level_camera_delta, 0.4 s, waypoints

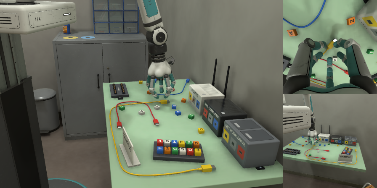R 94 422 1020, 12 99 2, -9 3 -100, 44, tips 0 -30 147, 29 -9 146, 18 24 147, -18 24 147, -29 -9 147. Base. Camera 472, 0 39 92, 100 -1 0

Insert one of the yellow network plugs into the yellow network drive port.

R499506499501508500499t500500500i500500500m500500499r500500499l500500499 B500500500
